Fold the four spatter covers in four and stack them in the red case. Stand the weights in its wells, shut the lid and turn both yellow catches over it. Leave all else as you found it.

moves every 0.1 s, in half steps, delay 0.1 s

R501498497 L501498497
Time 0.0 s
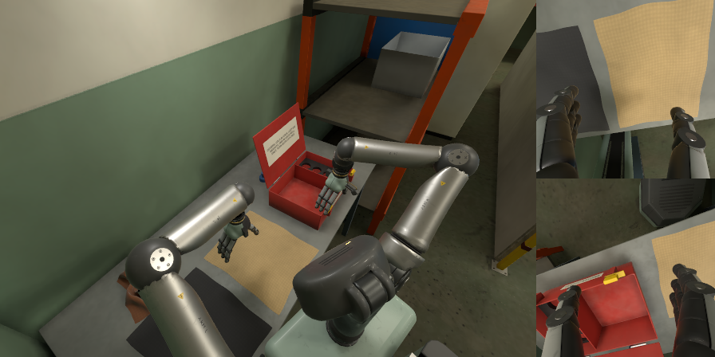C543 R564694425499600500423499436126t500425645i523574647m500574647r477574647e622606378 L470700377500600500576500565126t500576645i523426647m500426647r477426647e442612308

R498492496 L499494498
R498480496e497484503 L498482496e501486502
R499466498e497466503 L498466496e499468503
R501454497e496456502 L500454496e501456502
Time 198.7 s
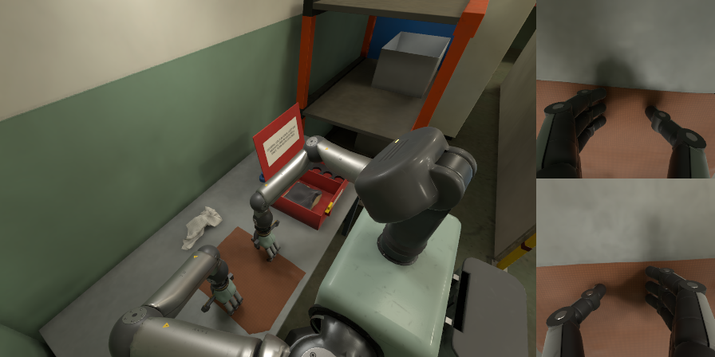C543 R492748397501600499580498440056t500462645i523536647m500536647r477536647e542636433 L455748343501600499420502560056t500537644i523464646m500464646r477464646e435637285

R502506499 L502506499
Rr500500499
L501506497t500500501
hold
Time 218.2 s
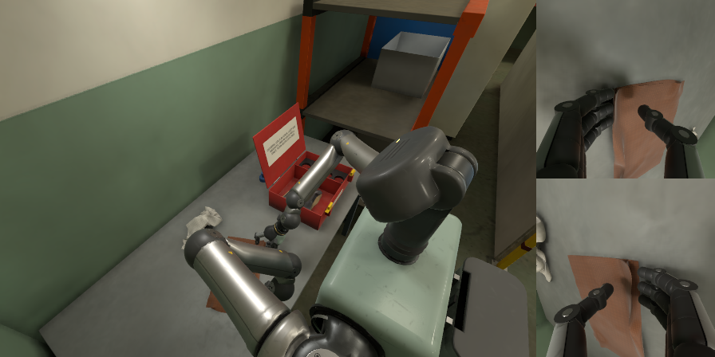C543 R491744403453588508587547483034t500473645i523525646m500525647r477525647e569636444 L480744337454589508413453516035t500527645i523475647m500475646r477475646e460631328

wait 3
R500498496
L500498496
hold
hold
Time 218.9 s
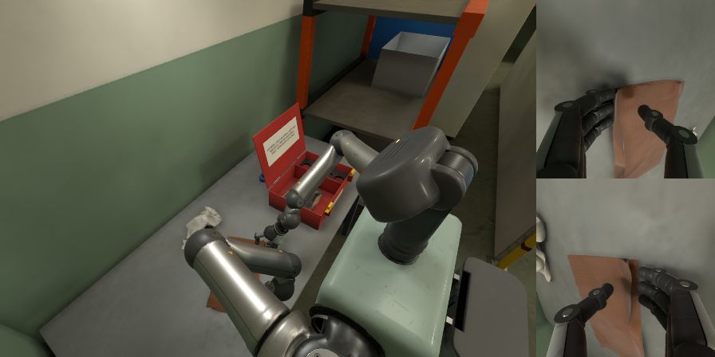C543 R491744403453588508587547483034t500473645i523525646m500525647r477525647e568636444 L480744337454589508413454516035t500527645i523475647m500475646r477475646e460631328

hold
R505500496499500494500 L506500498499500494500
R511502495499500487500 L512500497499500487500
R516502496498500479500 L516502496497500482500
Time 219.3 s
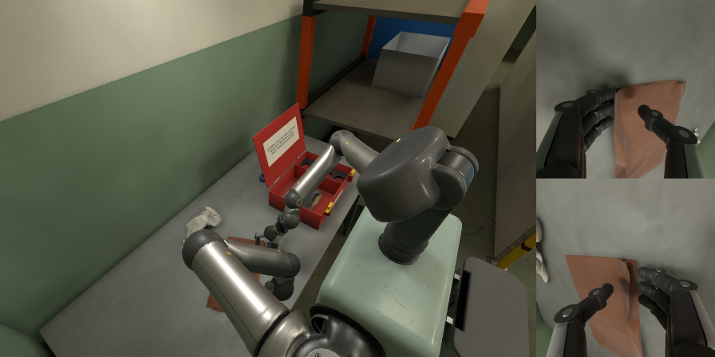C543 R492745403457590508589543483034t500473645i523525646m500525647r477525647e567636443 L481745337458591508411458516035t500527645i523475647m500475646r477475646e458631326

R519504494495498474500 L519504494496500476500
R522504495496498471500 L524504494496500469500
R526502495497500468500 L526500495495502467500e448498433
R525492493496500469500 L527490497495502472500e452510433
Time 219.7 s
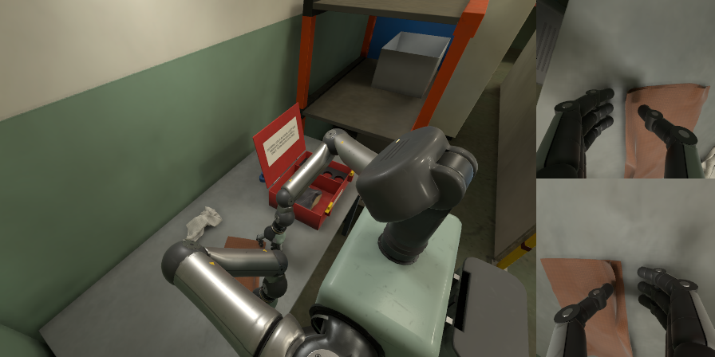C543 R497746402477597504596523483034t500473645i523525646m500525647r477525647e559633441 L486746336478597504404477518035t500527645i523475647m500475646r477475646e448629315

R522478495497500473500 L522478495496500476500
R517466495498504479500 L510468498496502480500
R510460493498508486500 L496460502498506486500
R501460493499510492500 L480460504499512492500
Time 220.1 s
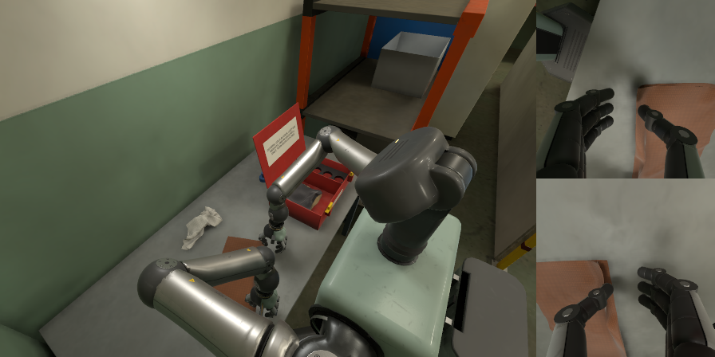C543 R501740401492600502597508479034t500473645i523525646m500525647r477525647e554628440 L489740336493600502402493520035t500527645i523475647m500475646r477475646e442626305

R492462492498512496500 L465462509498514496500
R492466492498514496500 L458464509499516498500
R491464493498516496500 L456464510499516498500
R492466491499516498500 L458466509499514498500
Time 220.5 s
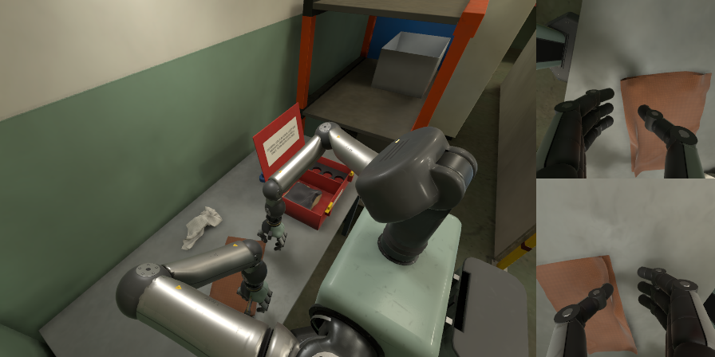C543 R499732399495600501595505469034t500473645i523525646m500525647r477525647e552625440 L481732338495600502405495532035t500527645i523475647m500475646r477475646e438618298

R492466491501516497500 L459466511499514498500
R492466492501516497500 L459466511499516498500e495466478
R491464493499516498500 L459466511499516498500e494464476
R491464493498514496500 L458466509499516498500e498468479
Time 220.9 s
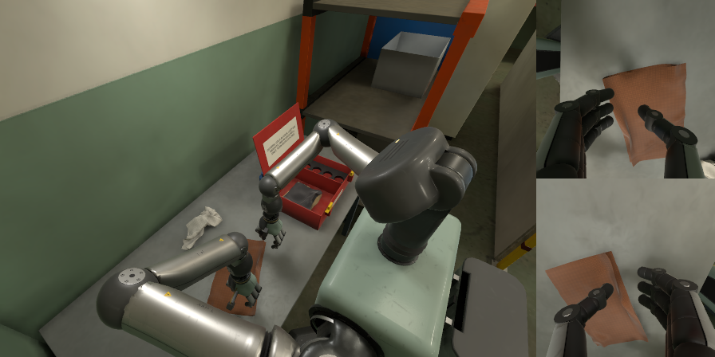C543 R497725398497600501590503457034t500473645i523525646m500525647r477525647e550621439 L471724341497600501410497542035t500527645i523475647m500475646r477475646e436611292

R491466493498514496500 L459466511499516498500
R492468492499514498500e489478494 L461466510499514498500
R492470492499514498500 L465470509499512498500
R495476493499512498500 L472476505499510498500
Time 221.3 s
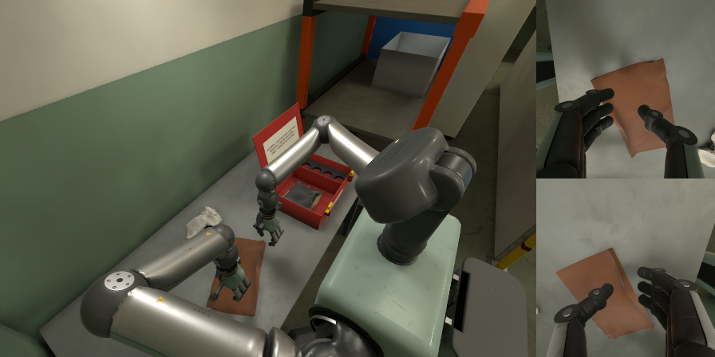C543 R495718396499600500585501448034t500473645i523525646m500525647r477525647e548617438 L463717343499600501415499552035t500527645i523475647m500475646r477475646e436605287

R496482495499508498500e491484495 L480482504499508498500
Re491484495 L490490502
R502496499
hold
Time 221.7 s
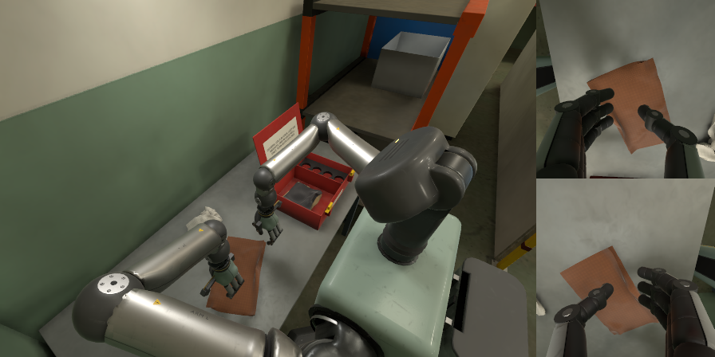C543 R494715396500600500583500445034t500473645i523525646m500525647r477525647e547614437 L459715344500600501417500555035t500527645i523475647m500475646r477475646e436603286

L504498498
hold
hold
B500496500
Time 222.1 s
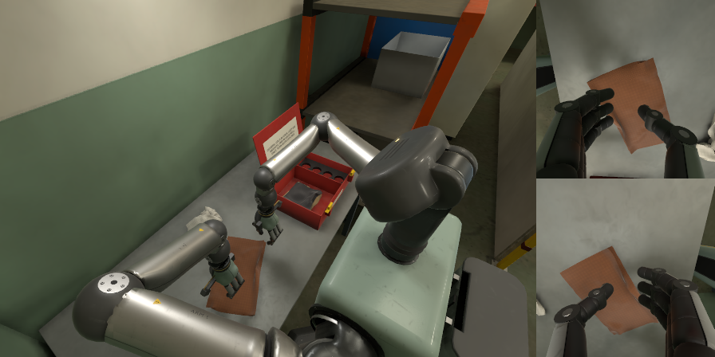C543 R494715396500600500584500445034t500473645i523525646m500525647r477525647e547614437 L460715344500600500417500555035t500527645i523475647m500475646r477475646e436603286

B500484499
B500468499
L508498508 B500458499
B500457498
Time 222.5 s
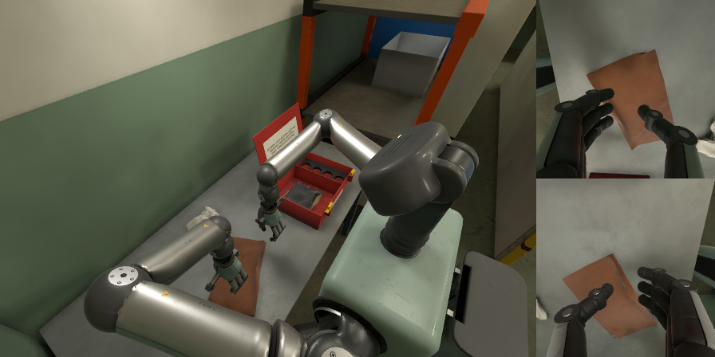C543 R500715405500600500584500445034t500473645i523525646m500525647r477525647e554614447 L466715353501600501417500555035t500527645i523475647m500475646r477475646e442603296

B500464498
B500480499
hold
L490500481502500499500
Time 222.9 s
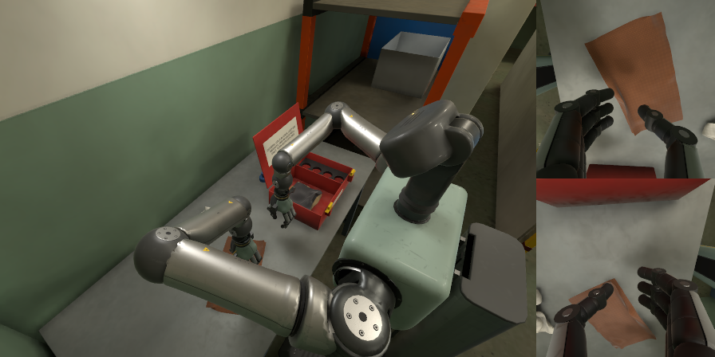C543 R508716416499600499583500444034t500473645i523525646m500525647r477525647e560614455 L473715364500600500417500556035t500527645i523475647m500475646r477475646e448603304

L495500489
hold
hold
hold
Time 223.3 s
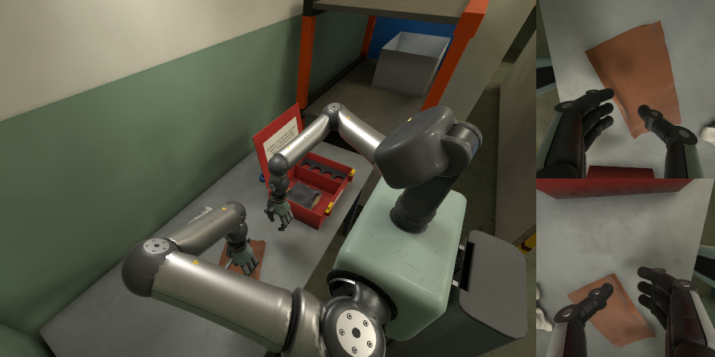C543 R507715413500600500583500445034t500473645i523525646m500525647r477525647e560614455 L472715362500600500417500556035t500527645i523475647m500475646r477475646e448603304

hold
hold
hold
Rt500499500m500501500
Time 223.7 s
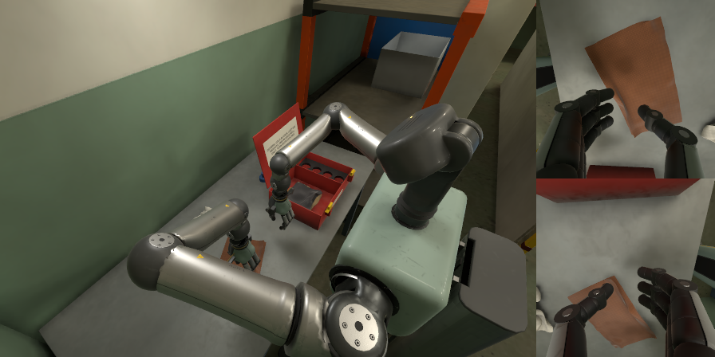C543 R507715414500600500583500445034t500473645i523525646m500525647r477525647e560614455 L472715362500600500417500556035t500527645i523475647m500475646r477475646e448603305

R499500494500504500500t500496500i500504500m500504500r500504500 L499500494502494499500
R496502486500508500500t500492500i500507500m500508500r500507500 L495500489502488499500
R491502478500512500500t500490500i500510500m500510500r500510500 L490500481503480497500
R486504471500516500500t500491500i500509500m500509500r500509500 L485500474505474496500
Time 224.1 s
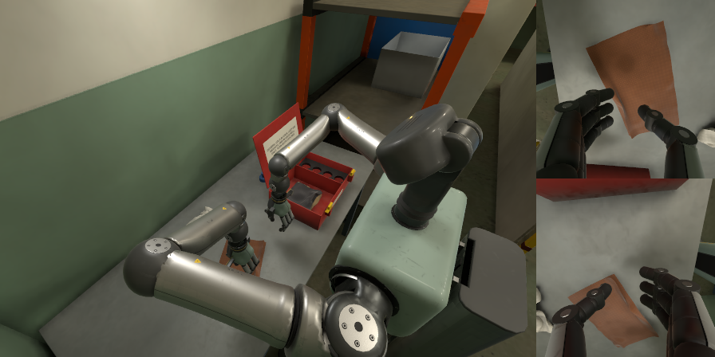C543 R506716411500600500580500440046t500468645i523531646m500531647r477531647e557615453 L471715360501600502412500548035t500527645i523475647m500475646r477475646e447604300

R484506468500518500500 L482502468505472496500
R485506465500518500500 L481502467507470495500
R485504465500520500500e464494476 L482502468507468495500
R485504465500520500500e463486474 L483502470504468494500
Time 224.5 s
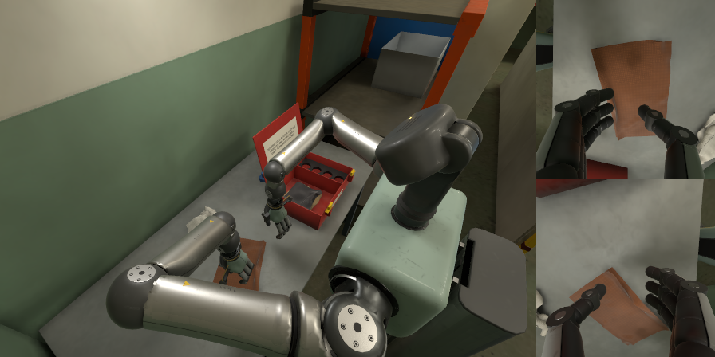C543 R502717404500600500571500429057t500462645i523537646m500537647r477537647e551616449 L467716353504600507404502527035t500527645i523475647m500475646r477475646e444606288

R484506468501520502500e465492474 L483502470504468494500
R484506468500520500500e472508479 L482504468507468495500
R484504468500518500500e472512479 L481502471507468495500e501510445
R485506465500518500500 L483502470504468494500
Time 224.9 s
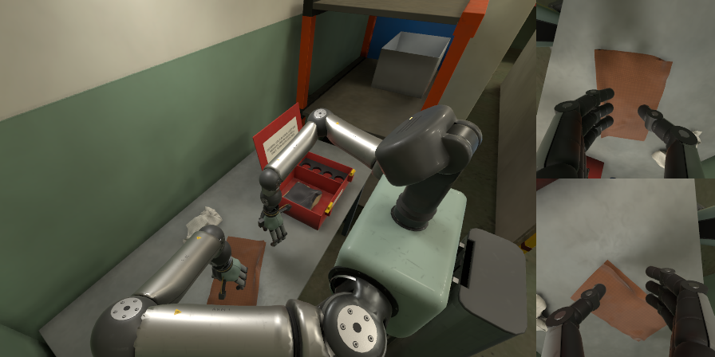C543 R498719397500600500560500420057t500462645i523537646m500537647r477537647e544616444 L462717347506599512400506503035t500527645i523475647m500475646r477475646e444609276

R483504466501520502500 L483500470505468496500
R486508467500520500500 L484504468505468496500
R484506468500520500500 L483502470507468495500
R484506468500520500500 L484502472507468495500
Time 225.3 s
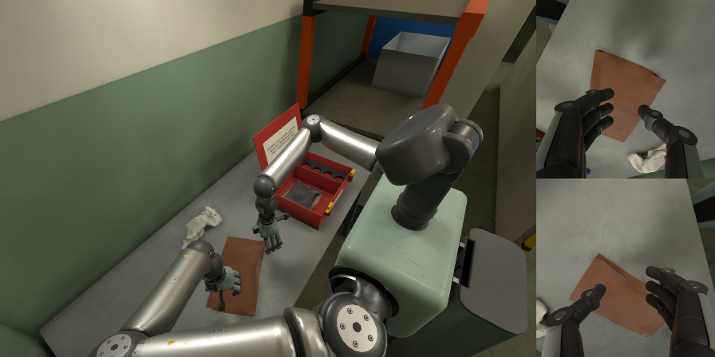C543 R494720391500600500548500412057t500462645i523537646m500537647r477537647e539618441 L459718341506598516402509482035t500527645i523475647m500475646r477475646e445610267

R486504467498520501500 L483502470505470496500
R486504467498520501500 L483502470505470496500
R487506469501518502500e472496471 L484502472507468495500
R486508471501518502500e471484469 L485504474506468493500
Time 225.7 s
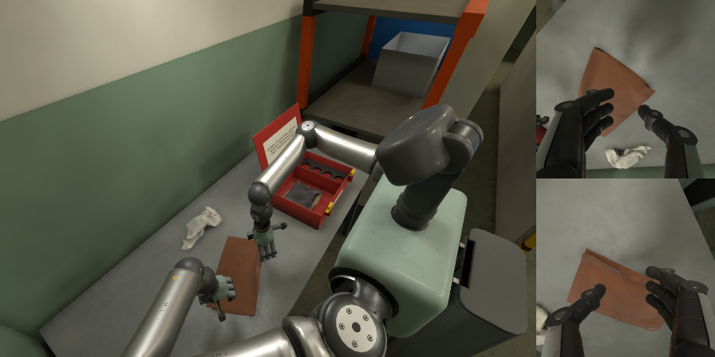C543 R490722383500600500534500406057t500462645i523537646m500537647r477537647e534621435 L454719335505597522410514460035t500527645i523475647m500475646r477475646e447614255

R487512475500518500500e477500473 L486508478505470491500
R491516480500518500500e484514478 L488514483507470491500
R494522485498518501500 L490520491509470490500
R493524490499516503500 L492526497508472488500
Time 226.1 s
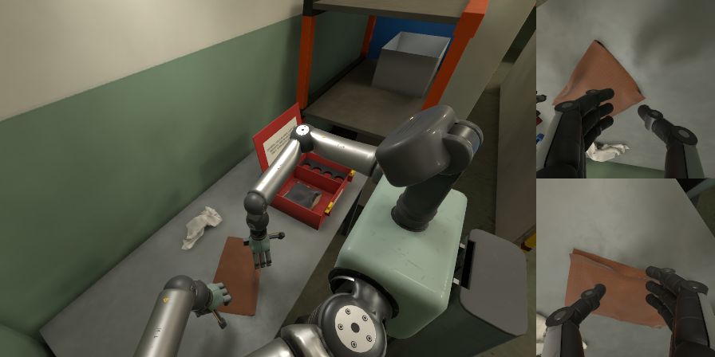C543 R487726378500600500519500402057t500462645i523537646m500537647r477537647e529622429 L451722330506595529425524439035t500527645i523475647m500475646r477475646e452618244

R496528491499516503500 L495528498507472486500
R495528489499516503500 L494528496509472485500
R495528489498516501500 L492528497509472485500
R496528491498516501500 L493528499510472487500
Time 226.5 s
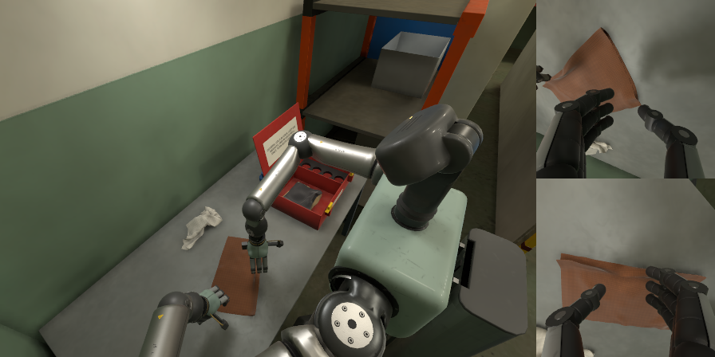C543 R485732376499600499507499400057t500462645i523537646m500537647r477537647e528627427 L449729330510593537443535426035t500527645i523475647m500475646r477475646e453622241

R496528491501516502500 L493528499510472487500e504516494
R496528491501516502500 L495528498509472485500e504512494
R496526491499516503500 L495528498509470485500
R497526493499516503500 L494528496508470488500
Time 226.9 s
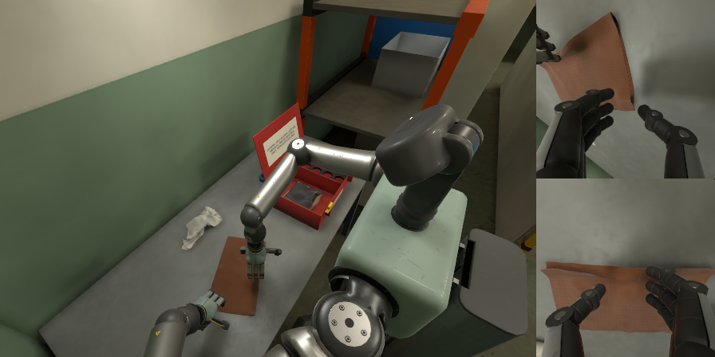C543 R484739373498600499495499400057t500462645i523537646m500537647r477537647e527633424 L447735329510589545464545418035t500527645i523475647m500475646r477475646e454625239

R496526491498516501500e500532489 L495526498508474488500
R496524491498514501500e500530489 L495524498508476488500
R498518494501510502500 L497518499507480491500
R498512496501508502500 L497512499504486494500
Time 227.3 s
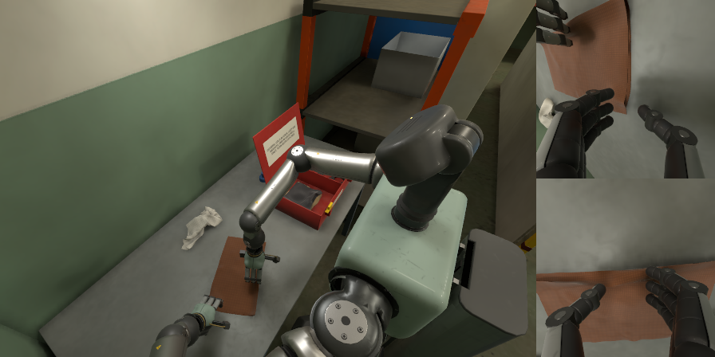C543 R482744372498600499485499401057t500462645i523537646m500537647r477537647e527638422 L445741329509585551483552416035t500527645i523475647m500475646r477475646e456629237

R501506497 L500506500503492497500
hold
hold
Rt500499500
hold
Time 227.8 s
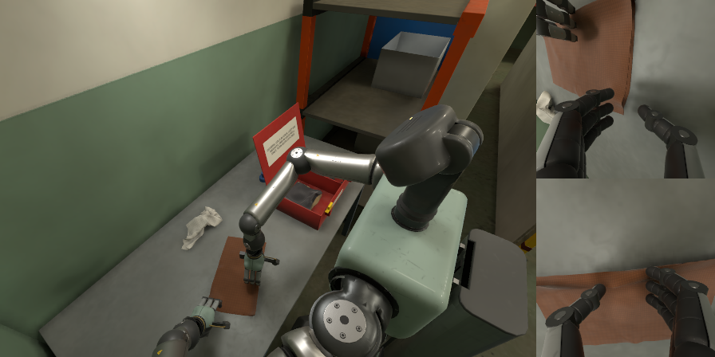C543 R482745371497600499483499401057t500462645i523537646m500537647r477537647e527639422 L445742329509585553487553416035t500527645i523475647m500475646r477475646e456630237

hold
R503500503 L503496503
R504500505t500499500 L504496505
hold
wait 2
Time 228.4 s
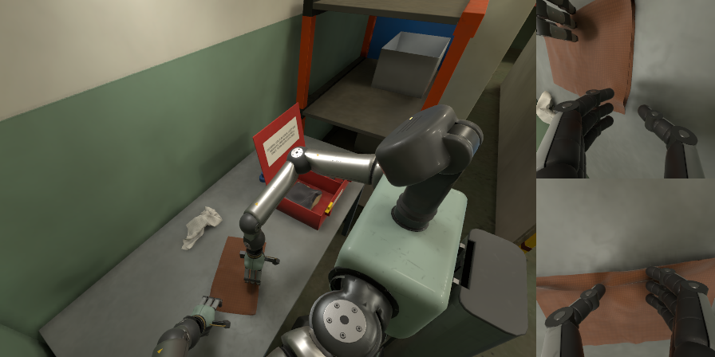C543 R482745372497600499483499401058t500461645i523537646m500537647r477537647e527639422 L445742329509585553487553416035t500527645i523475647m500475646r477475646e456630237

hold
L503494503497506503500t500503500i500497500m500497500r500496500
L502490506497514508500t500507500i500493500m500493500r500493500
L503486512496520510500t500510500i500490500m500490500r500490500
L504484514492524512500t500510500i500490500m500491500r500490500
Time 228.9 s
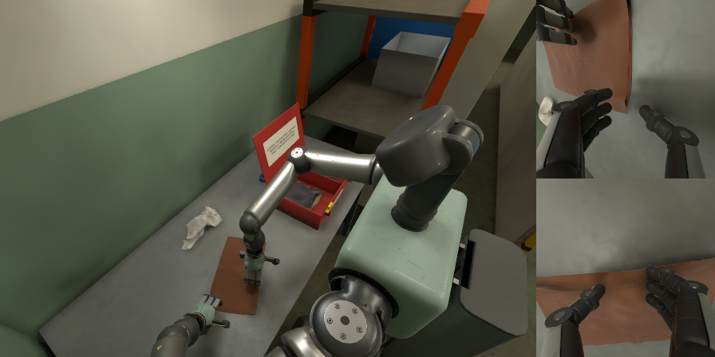C543 R482745372497600499483499401058t500461645i523537646m500537647r477537647e527639422 L445741330509586550477551417045t500532645i523470647m500469647r477470647e455629239

L501480517491530515500r500493500
L503480516491532515500e479478537
L503480516489532515500m500498500e480478539
L501478517489532515500
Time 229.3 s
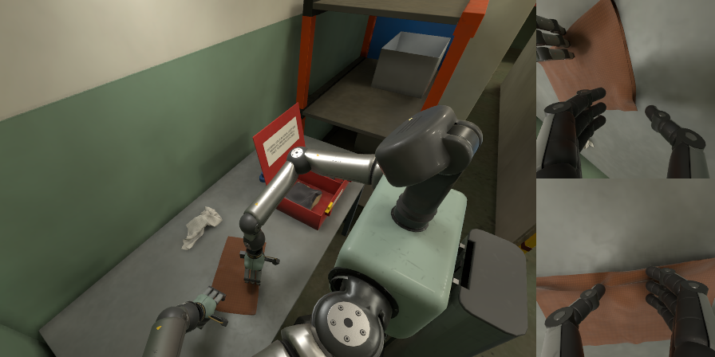C543 R482745372497600499483499401058t500461645i523537646m500537647r477537647e527639422 L445737334510590541453541422057t500538645i523463647m500464647r477463646e451625245

L503480516491532515500
L503480516491532515500
L503480516489532515500e488494533
L503478516489532515500
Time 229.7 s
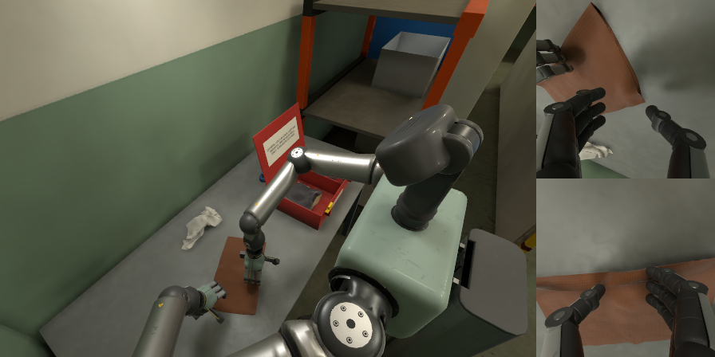C543 R482745372497600499483499401058t500461645i523537646m500537647r477537647e527639422 L445732337509594533431530434058t500538645i523463647m500463647r477463646e448622252

L504480516491532515500
L503478518491532515500
L503480518489532515500
L503482518491532515500
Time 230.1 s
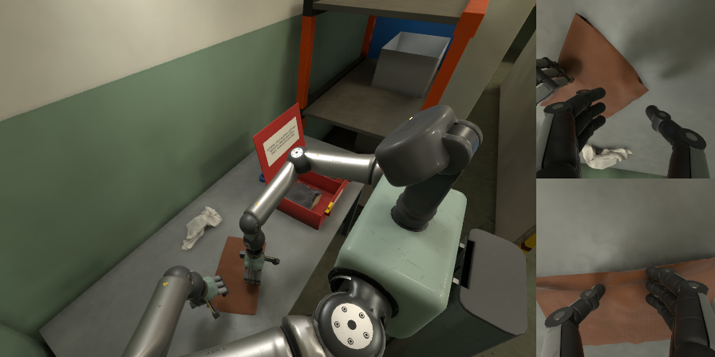C543 R482745372497600499483499401058t500461645i523537646m500537647r477537647e527639422 L445728341505597524414517451058t500538645i523463647m500463647r477463646e446619260

L504486520492532512500
L505492522493534509500
L503496523496534506500
L503498523495536504500
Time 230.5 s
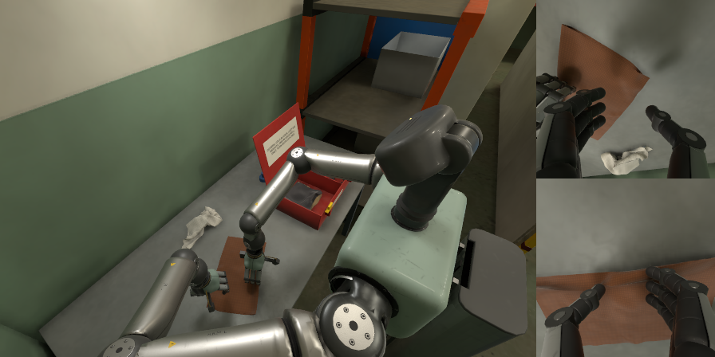C543 R482745372497600499483499401058t500461645i523537646m500537647r477537647e527639422 L445727345504598518404509474058t500538645i523463647m500463647r477463646e444616269

L502498525495536504500
L505498526495536504500e496488552
L505498526496536506500e498486551
L505496526496536506500
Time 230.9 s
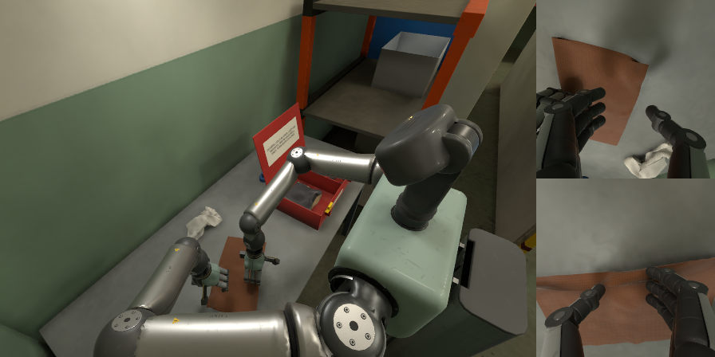C543 R482745372497600499483499401058t500461645i523537646m500537647r477537647e527639422 L445727351505599514400505501058t500538645i523463647m500463647r477463646e443614279

L504498524495536504500
L502498525497536503500
L504498524498536505500
L504498524496534506500
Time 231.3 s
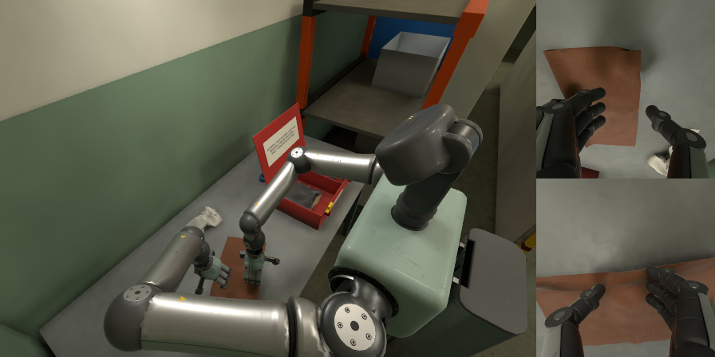C543 R482745372497600499483499401058t500461645i523537646m500537647r477537647e527639422 L445727356505599510404502529058t500538645i523463647m500463647r477463646e444612288

L504498524496536506500
R504498500 L504498524495536504500
L504498524495536504500
Rt500500501 L505498526496536506500
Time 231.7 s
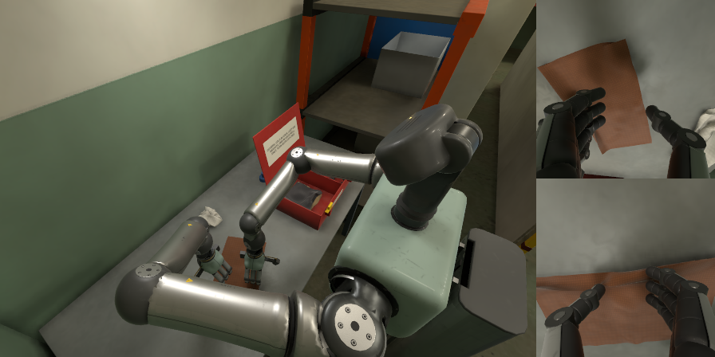C543 R483745372497600499483499401058t500461645i523537646m500537647r477537647e527639422 L446727361504600505414501551058t500538645i523463647m500463647r477463646e445611295

L504498524496534506500e507508536
L504498524496534506500
L503498523497534503500
L505498522497532503500
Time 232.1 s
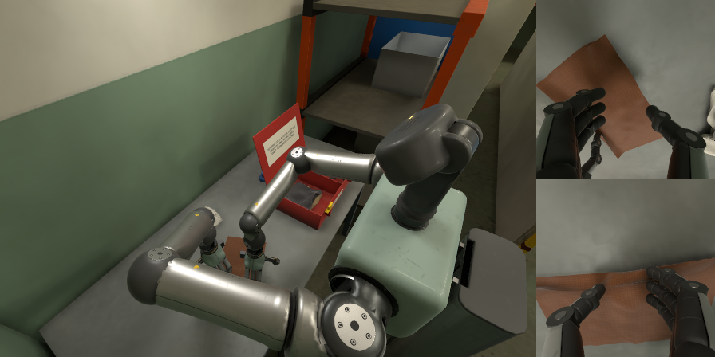C543 R483745372497600499483499401058t500461646i523537646m500537647r477537647e527639422 L446727366501600502430500572058t500538645i523463647m500463647r477463646e446611303

Rt500500499 L504498516497524503500
L505498511497516503500
L503498507499508503500
hold
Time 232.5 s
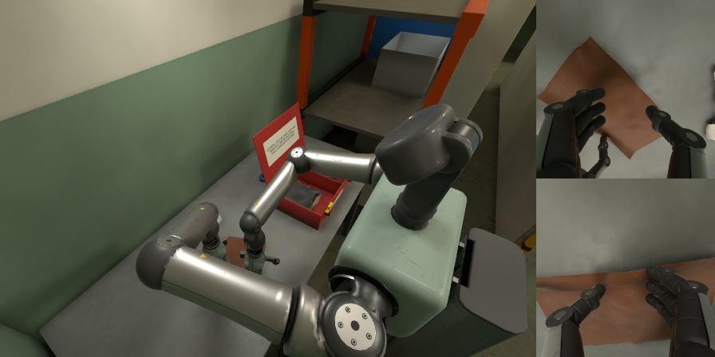C543 R483745372497600499483499401058t500461645i523537646m500537647r477537647e527639422 L446727370500600500443500582058t500538645i523463647m500463647r477463646e448610309

hold
hold
L503500501500508500500
L503502503500516500500
L505504507500522500500
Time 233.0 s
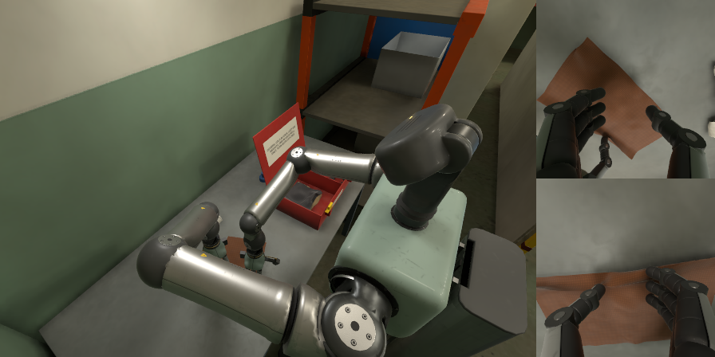C543 R483745372497600499483499401058t500461645i523537646m500537647r477537647e527639422 L446727370500600500448500586058t500538645i523463647m500463647r477463646e449610310

L506506508499528498500e503510512
L508506509499532498500e503516512
L508508509499534498500e503514512
L507506510500534500500
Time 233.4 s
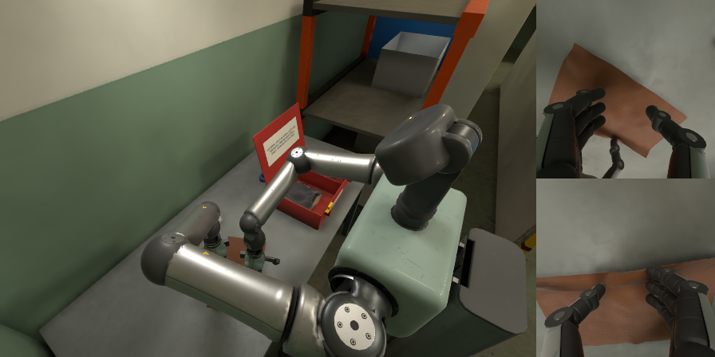C543 R483745372497600499483499401058t500461645i523537646m500537647r477537647e527639422 L447729372501600499466501594058t500538645i523463647m500463647r477463646e449612312

L507506510500536500500
L507508510501536497500e504508514
L507508510501536497500e502518510
L507510510500534500500e504518514
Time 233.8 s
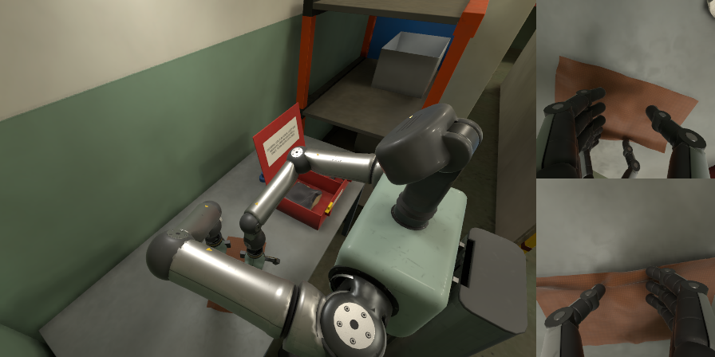C543 R483745372497600499483499401058t500461645i523537646m500537647r477537647e527639422 L448731374502600499493501600058t500538645i523463647m500463647r477463646e450613315

L506514508500534500500
L506520508500526500500
L507532506500518500500e505528517
L505540502e503546507
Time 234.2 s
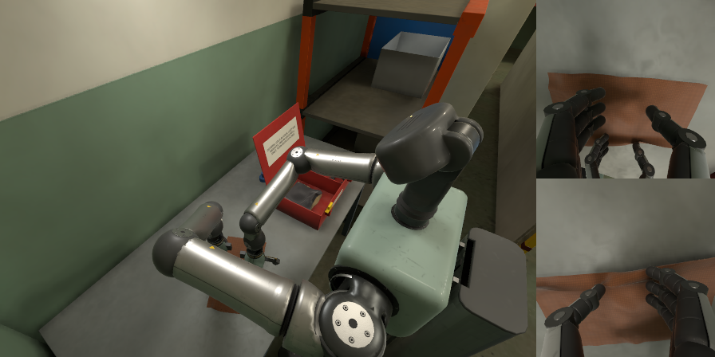C543 R483745372497600499483499401058t500461645i523537646m500537647r477537647e527639422 L449736376502600498517501599058t500538645i523463647m500463647r477463646e451618318

L503542501500502500500
L502538499
L502526499
L502514499
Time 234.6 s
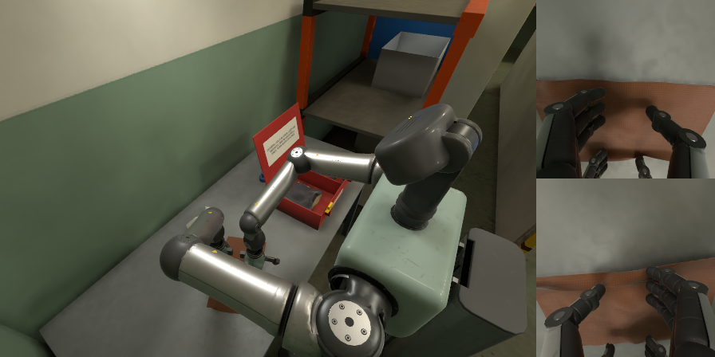C543 R483745372497600499483499401058t500461645i523537646m500537647r477537647e527639422 L449744376502600498518502598058t500538645i523463647m500463647r477463646e452625319

hold
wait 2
R502500499 L502500499
R502502499 L502502499
R502504499 L504504498
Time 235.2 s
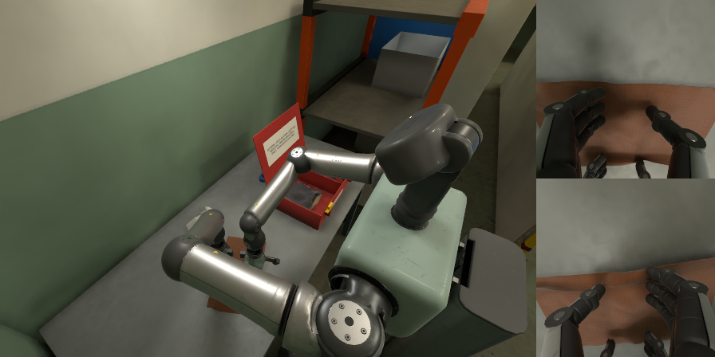C543 R483745372497600499483499401058t500461645i523537646m500537647r477537647e527639422 L449745376502600498518501598058t500538645i523463647m500463647r477463646e452626320

R502504499 L504504498
R503504501 L502506499
R503504501 L502506499
R503504501 L502506499
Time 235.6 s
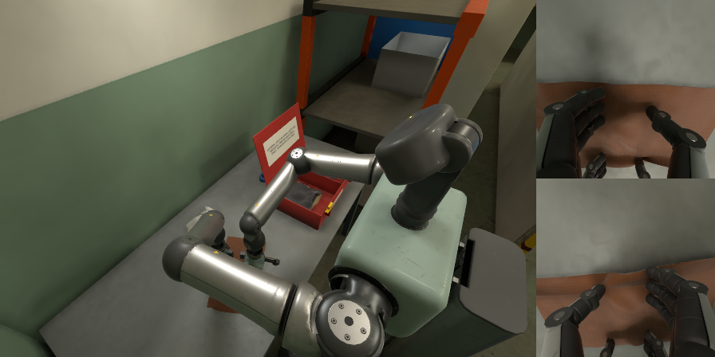C543 R482746372497600499483499401058t500462645i523537646m500537647r477537647e527640421 L449747376502600498518501598058t500538645i523463647m500463647r477463646e453627320

R502502499 L502504499
R502502499 L502504499
R502502499t500500501 L504504498
R503502501 L504506498
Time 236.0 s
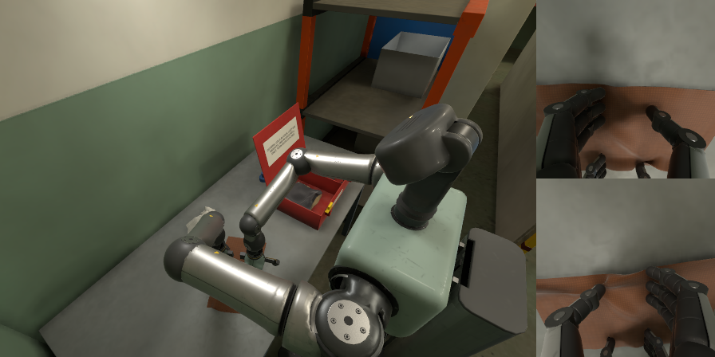C543 R482747372497600499483499401058t500462645i523537646m500537647r477537647e527640421 L449748376502600498517501598058t500538645i523463646m500463647r477463646e453627320

R503502501
R500504500
R500506500t500499500
hold
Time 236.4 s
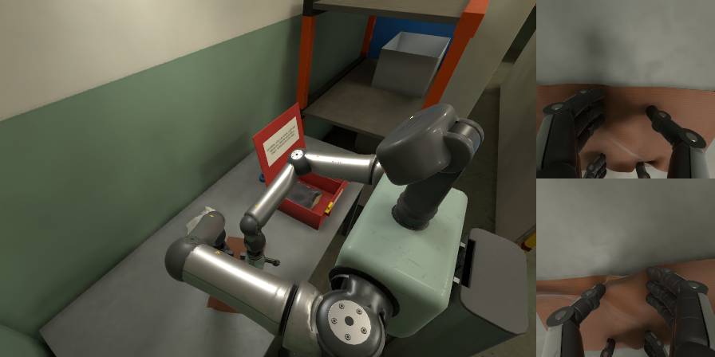C543 R482748372497600499483499401057t500462645i523537646m500537647r477537647e527641421 L449748376502600498517502598058t500538645i523463646m500463646r477463646e453627320

hold
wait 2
R502502499t500499500
R502504499500500500500 L504504498499500498500i500500501
R502504499502500499500 L504506498497500499500
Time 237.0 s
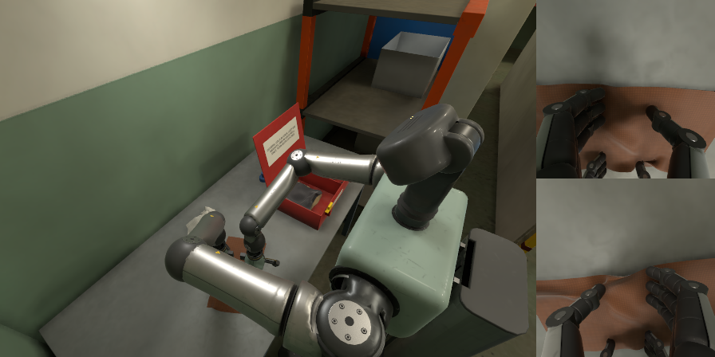C543 R482748372497600500483500401058t500462645i523537646m500537647r477537647e526641420 L449748376502600498517502598058t500538645i523463646m500463646r477463646e453628321

R502504499502500499500
Rt500499500 L504504498
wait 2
Ri500501501
hold
Lt500501501
Rm500501500 Li500501500
